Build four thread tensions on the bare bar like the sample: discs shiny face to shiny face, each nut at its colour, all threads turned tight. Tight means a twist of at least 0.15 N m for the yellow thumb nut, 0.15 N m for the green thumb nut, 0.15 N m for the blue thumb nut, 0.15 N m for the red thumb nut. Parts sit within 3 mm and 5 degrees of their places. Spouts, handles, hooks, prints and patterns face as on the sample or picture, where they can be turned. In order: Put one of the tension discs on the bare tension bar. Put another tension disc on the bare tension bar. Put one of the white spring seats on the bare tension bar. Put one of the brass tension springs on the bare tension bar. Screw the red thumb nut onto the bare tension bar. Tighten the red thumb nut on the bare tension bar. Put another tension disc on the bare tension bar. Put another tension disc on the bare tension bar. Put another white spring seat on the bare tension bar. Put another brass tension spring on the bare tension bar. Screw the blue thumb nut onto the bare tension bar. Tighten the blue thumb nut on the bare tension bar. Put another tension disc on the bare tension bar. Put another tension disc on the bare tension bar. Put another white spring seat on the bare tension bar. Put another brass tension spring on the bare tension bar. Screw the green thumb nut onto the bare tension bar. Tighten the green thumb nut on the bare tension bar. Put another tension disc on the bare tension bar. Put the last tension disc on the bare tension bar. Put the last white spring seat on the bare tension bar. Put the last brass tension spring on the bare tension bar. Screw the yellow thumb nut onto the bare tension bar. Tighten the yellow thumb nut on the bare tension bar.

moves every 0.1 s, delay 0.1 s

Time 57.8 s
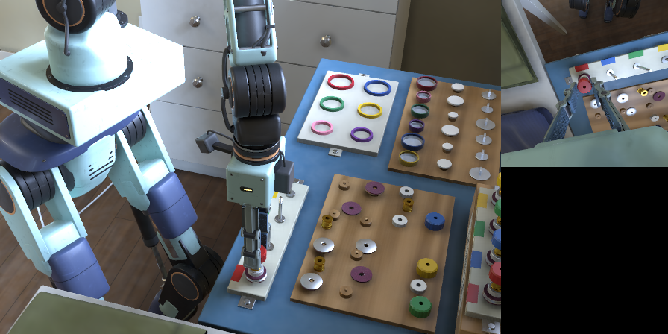C539 R498705451500600500532500595031e484570508

hold
R500500500
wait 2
R500500500500500500500
R500501500500499500510
R500501500500496500509
R500502500500489500500
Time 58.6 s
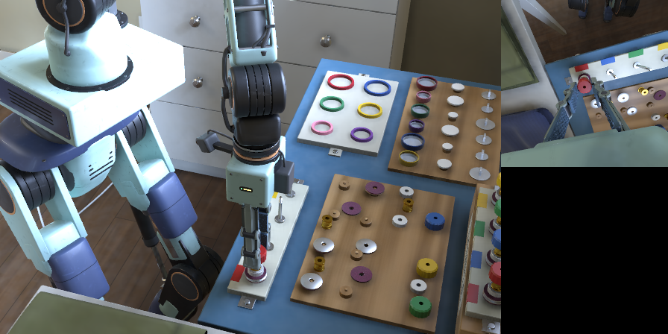C539 R498705451500600500532500595031e484570509

R500501500500477500500
R500500500500464500500
R500500500500454500500
R500499500500449500500
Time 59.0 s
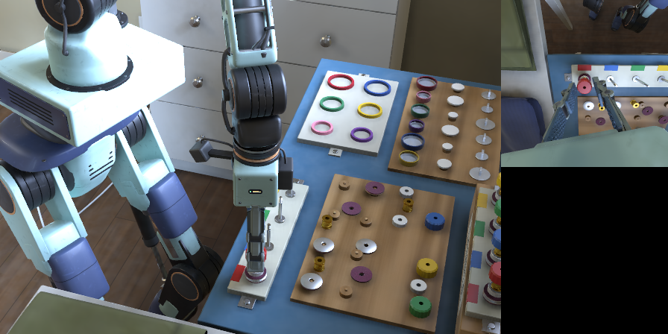C539 R498706451500600500499500600040e482569506

R500499500500448500500
R500500500500447500500
R500500500500447500500
R500500500500447500500
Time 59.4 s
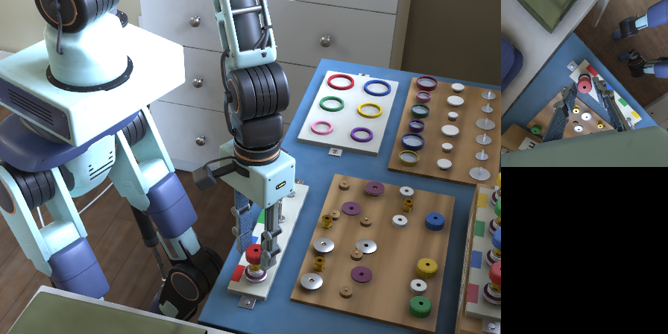C539 R498706451500600500427500569040e476567501

R500500500500447500500
R500500500500447500500
R500500500500448500500
R500500500500447500500
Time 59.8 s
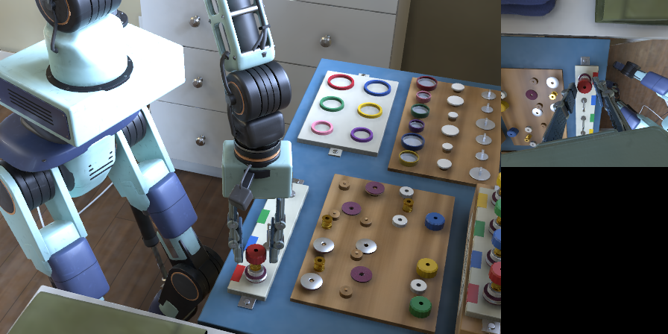C539 R498706451500600500400500494040e470565496

R500500499500446500500
R500500499500447500500
R500499500500448500500
R500499500500448500500
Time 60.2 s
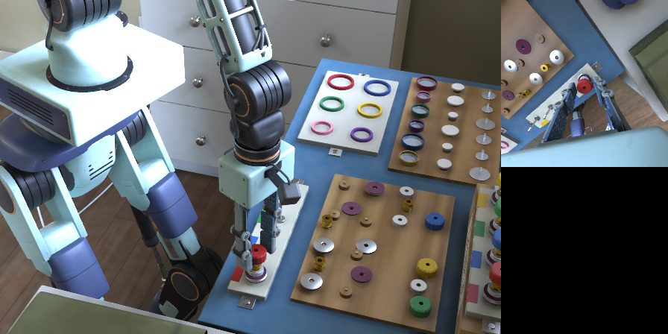C539 R497706451500600500436500423040e464565491

R500500500500447500500
R500501500500447500500
R500500500500447500500
R500500500500447500500
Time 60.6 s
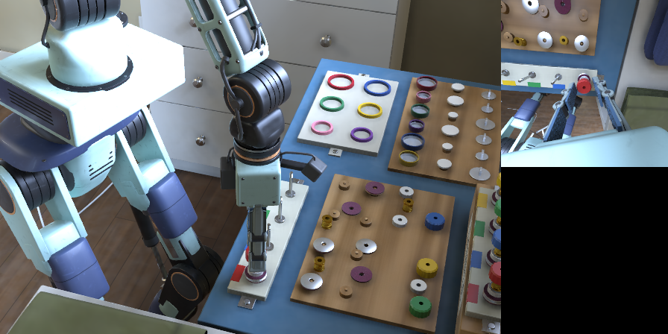C539 R498706451500600500511500401040e458565486

R500500500500448500500
R500500500500448500500
R500500500499447500500
R500500500499446500500
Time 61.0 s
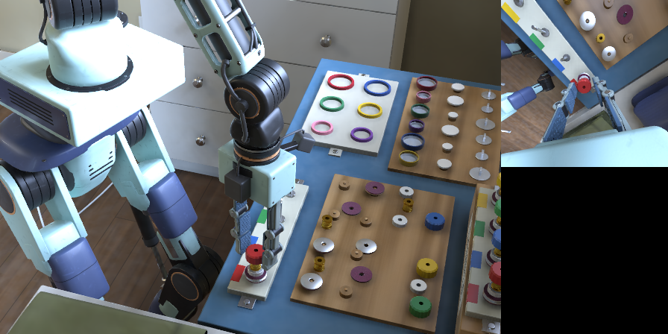C539 R498706451500600500580500440040e452566481

R500500500500447500500
R500500499500448500500
R500500499500447500500
R500500500500447500500
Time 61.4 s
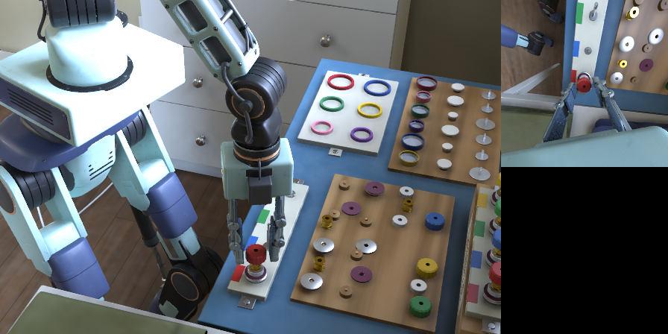C539 R498706451500600500599500517040e446569475

R500500500500448500500
R500500500499451500500
R500500500499460500500e487509488
R499500500500473500481e486511486
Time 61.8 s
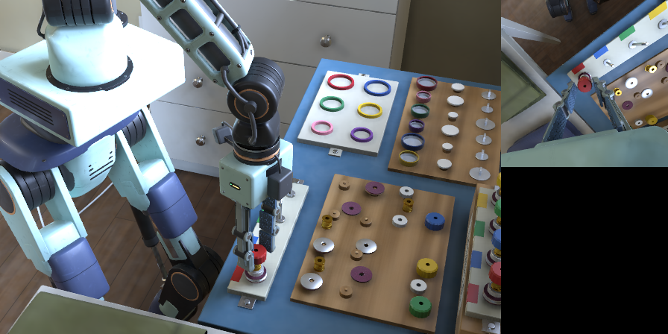C539 R498706451500600500557500582040e440572470

hold
R500500500500504500500
R500500498500519500500
R500500498500533500500
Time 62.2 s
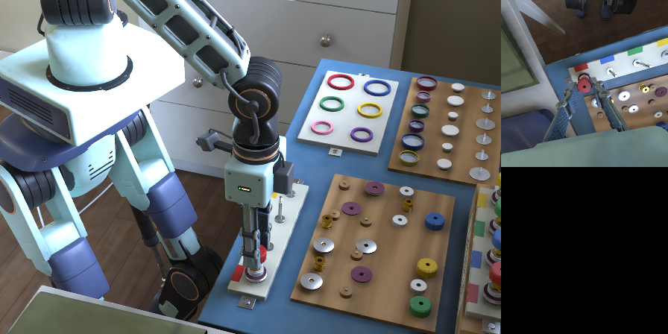C539 R498706451500600500538500593031e436575466

R500500499500544500500
R500500499500551500500
R500500499500554500500
R500501499500553500500
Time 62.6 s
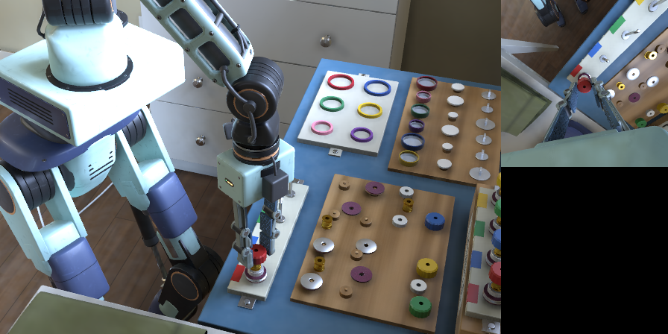C539 R497706451500600500584500554031e441571471

R500501499500553500500
R500501499500553500500
R501501499500552500500
R501501499500553499500
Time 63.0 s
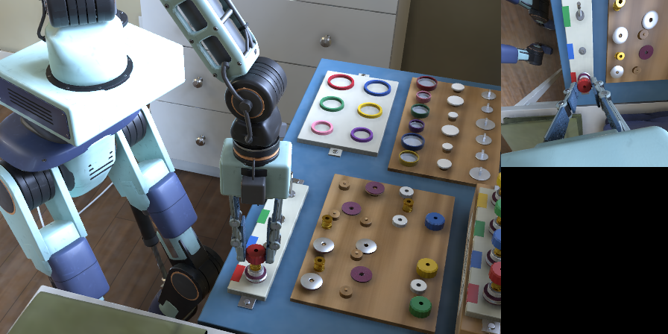C539 R497706451500600500597500477031e448568477

R501501499500552499500
R501501499500552500500
R501501499500552500500
R501501499500547500500
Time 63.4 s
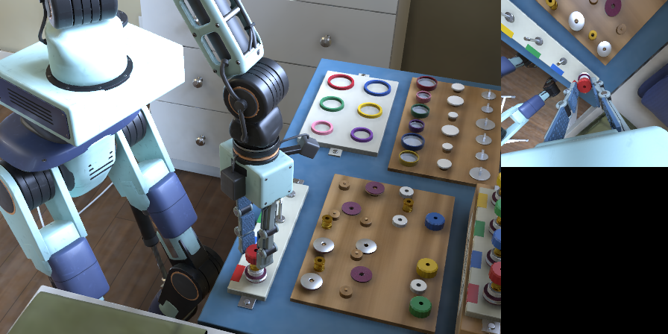C539 R497705451500600500551500414031e454566482

R501501499500534500500
R501501499500522500500
R501501499500517499500
R501501499500517499500
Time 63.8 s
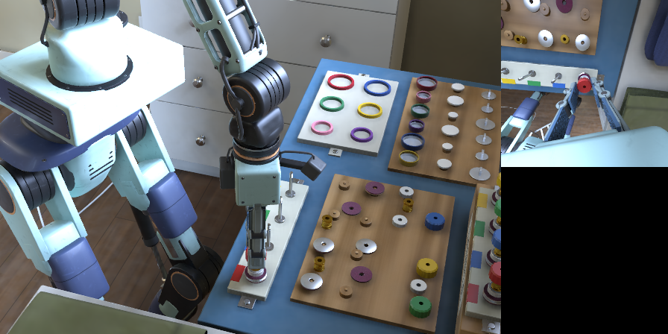C539 R497705451500600500499500400031e458565485

R501501499500517500500
R501501499500523500500
R501501499500536500500
R501501499500547500500
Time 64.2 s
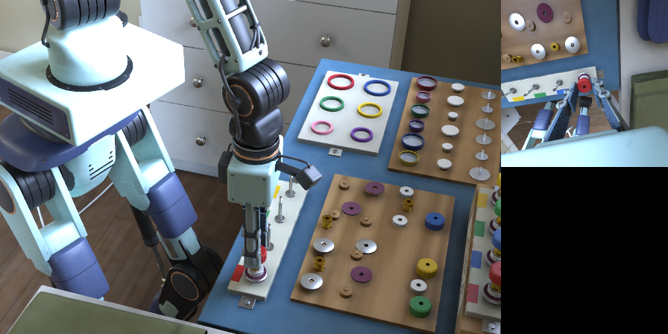C539 R497705451500600500470500405031e460565487

R501502499500552500500
R501502499500553499500
R501502499500553499500
R501502499500553499500
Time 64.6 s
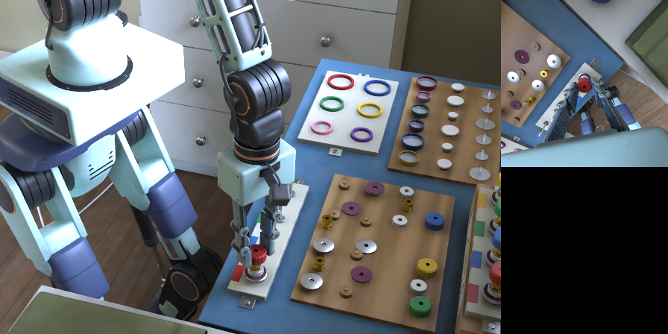C539 R497705451500600500413500451031e465565492

R501502499500552499500
R500502499500552499500
R500502499500553499500
R500502499500553500500
